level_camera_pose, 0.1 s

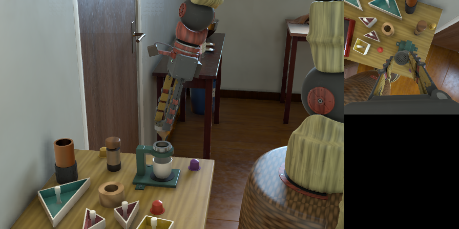R -15 458 1067, -27 96 -5, -17 0 99, 45. Camera 646, 0 39 92, 100 0 0
R496614517473596495483500599045

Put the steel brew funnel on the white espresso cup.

R500616520474596497487500599041
